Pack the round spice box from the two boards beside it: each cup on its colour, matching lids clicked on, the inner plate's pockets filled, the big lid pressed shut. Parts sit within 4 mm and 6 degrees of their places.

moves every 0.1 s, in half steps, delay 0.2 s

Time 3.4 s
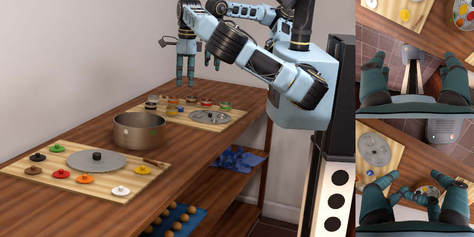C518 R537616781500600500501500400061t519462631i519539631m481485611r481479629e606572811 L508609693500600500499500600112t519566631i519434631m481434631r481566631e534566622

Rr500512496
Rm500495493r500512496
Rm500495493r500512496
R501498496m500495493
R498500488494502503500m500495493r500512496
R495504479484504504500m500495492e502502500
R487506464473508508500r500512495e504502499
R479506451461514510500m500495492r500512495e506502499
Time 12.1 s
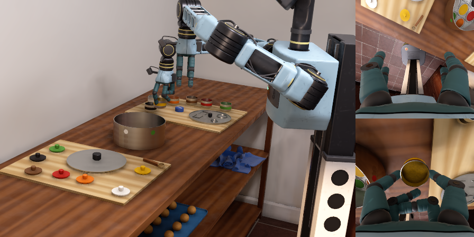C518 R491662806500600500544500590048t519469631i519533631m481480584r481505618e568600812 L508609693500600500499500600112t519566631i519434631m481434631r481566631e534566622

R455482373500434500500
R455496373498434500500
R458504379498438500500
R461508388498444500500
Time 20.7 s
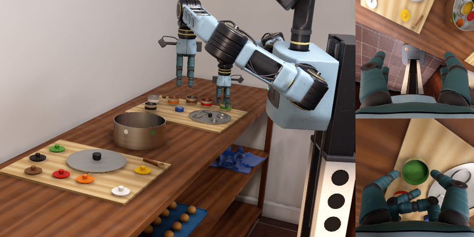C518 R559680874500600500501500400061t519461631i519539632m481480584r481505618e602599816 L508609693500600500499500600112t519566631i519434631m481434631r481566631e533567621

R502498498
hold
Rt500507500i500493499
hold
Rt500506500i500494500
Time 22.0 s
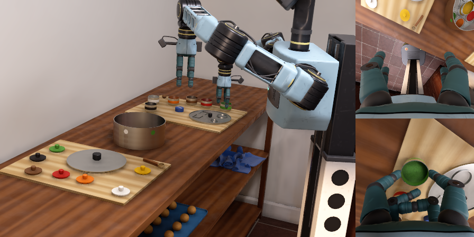C518 R559680874500600500501500400048t519468631i519533632m481480584r481505618e602599816 L508609693500600500499500600112t519566631i519434631m481434631r481566631e533567621

hold
R496480488500502500500
R487460478500506500500
R468446450500512500500
R452446422500518500500
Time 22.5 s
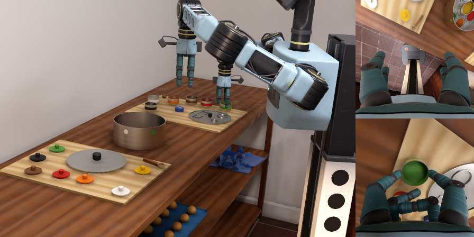C518 R559680874500600500501500400048t519469631i519533632m481480584r481505618e603599816 L508609693500600500499500600112t519566631i519434631m481434631r481566631e534567621

R434456394500522500500
R422464378500526500500
R416472371498528500500e502500500
R416474367498530500500e486506504
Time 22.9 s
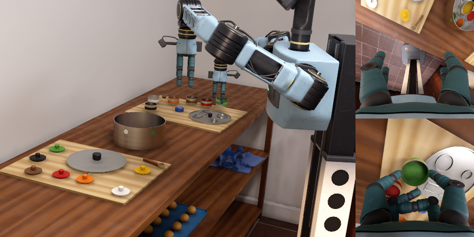C518 R552671863500600500492501400048t519469631i519533632m481480584r481505618e609596815 L508609693500600500499500600112t519566631i519434631m481434631r481566631e533567621

R414474367498530500500
R414474367498530500500
R414474367498530500500
R414474365498530502500
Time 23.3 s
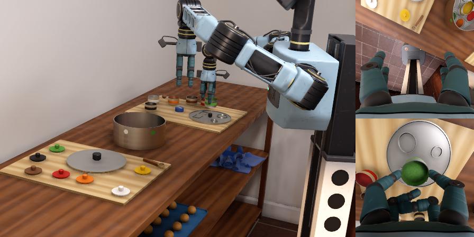C518 R537667841501600501475501403048t519469631i519533632m481480584r481505618e608596815 L508609693500600500499500600112t519566631i519434631m481434631r481566631e533566622

R416474365498530502500
R416474367498530500500
R416474367498530500500
R414474367498530500500
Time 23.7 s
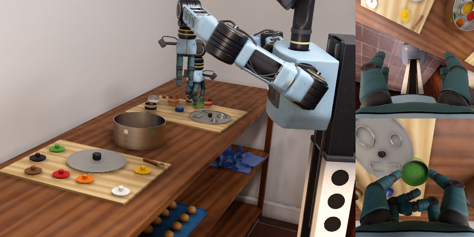C518 R522662819500600501458501409048t519469631i519533632m481480584r481505618e598597817 L508609693500600500499500600112t519566631i519434631m481434631r481566631e533566622

R416474367498530502500
R416474367498530502500
R416478367498530502500
R416482367498530500500e378502455
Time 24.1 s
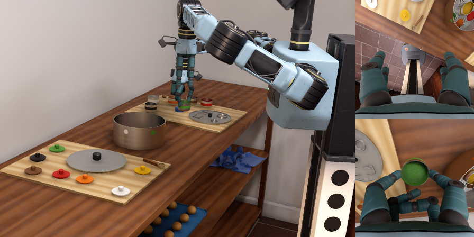C518 R507658797501600501443501418048t519469631i519533632m481480584r481505618e581598816 L508609693500600500499500600112t519566631i519434631m481434631r481566631e533566622

R416490367498530500500e378500443
R416498369500530502500e383498432
R421506376500528502500
R429508387500526502500
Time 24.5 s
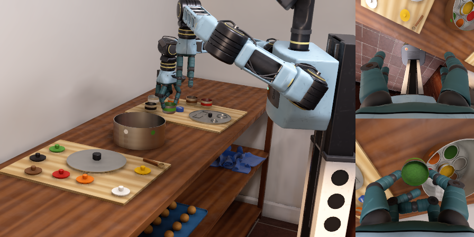C518 R493656775501600500429501430048t519469631i519533632m481480584r481505618e561599809 L508609693500600500499500600112t519566631i519434631m481434631r481566631e534566622

R444508409498520502500
R460506433498514502500
R476504461500508502500
R491502483500504502500
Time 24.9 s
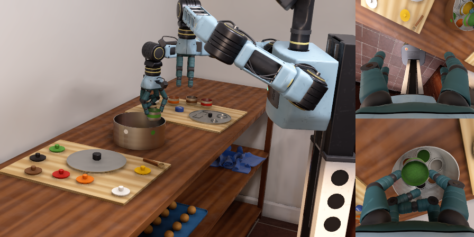C518 R480657755501600500419501442048t519469631i519533632m481480584r481505618e544600796 L508609693500600500499500600112t519566631i519434631m481434631r481566631e534566622

hold
hold
hold
hold
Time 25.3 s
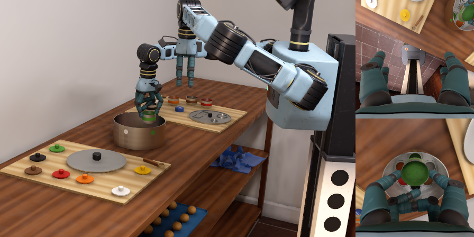C518 R477658750501600500417501445048t519469631i519533632m481480584r481505618e541600792 L508609693500600500499500600112t519566631i519434631m481434631r481566631e534566622

hold
R502498500
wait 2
R502522498
R502550498500500502500
R502582498
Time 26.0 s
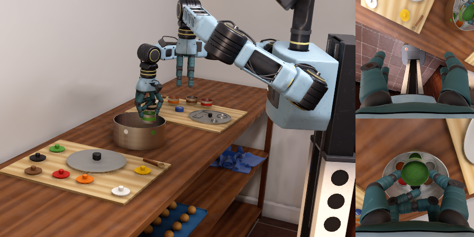C518 R477658751501600500417500445048t519469631i519533632m481480584r481505618e541600793 L508609693500600500499500600112t519566631i519434631m481434631r481566631e534566622

R502600498
R502596498
R502578500e494524489
R504552499e495516491
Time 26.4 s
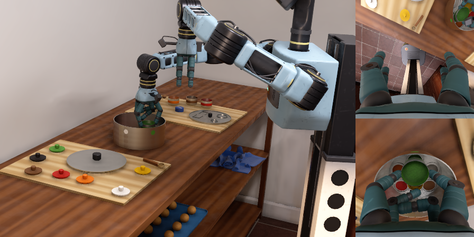C518 R477669750500600500417500445048t519469631i519533632m481480584r481505618e540605792 L508609693500600500499500600112t519566631i519434631m481434631r481566631e534566622

R504532497
R504516497
hold
hold
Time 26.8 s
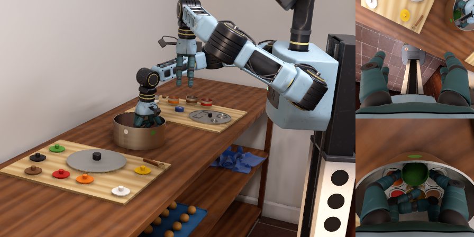C518 R477681751500600500417500445048t519469631i519533632m481480584r481505618e540609790 L508609693500600500499500600112t519566631i519434631m481434631r481566631e534566622

Rt500500501i500497499r500508496
Ri500496498
Ri500495498
Rt500489499i500504500
